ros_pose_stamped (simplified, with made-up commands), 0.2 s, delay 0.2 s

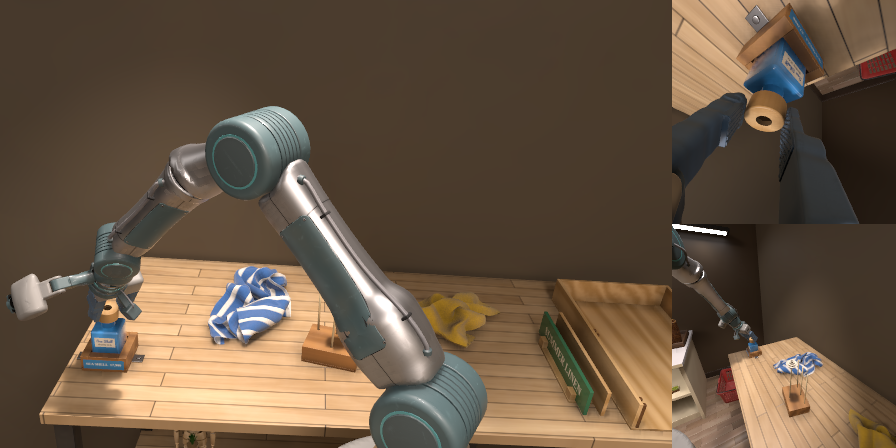R 449 576 125, 45 35 -82, -60 80 1, 41. Base. Camera -589 187 853, 90 -6 -44, -2 -100 8
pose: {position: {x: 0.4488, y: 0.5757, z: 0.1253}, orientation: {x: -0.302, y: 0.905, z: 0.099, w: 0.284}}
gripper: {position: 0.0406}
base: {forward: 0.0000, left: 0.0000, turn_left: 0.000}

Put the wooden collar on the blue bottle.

pose: {position: {x: 0.4506, y: 0.5773, z: 0.1156}, orientation: {x: -0.307, y: 0.920, z: 0.080, w: 0.231}}
gripper: {position: 0.0307}
base: {forward: 0.0001, left: -0.0001, turn_left: 0.000}
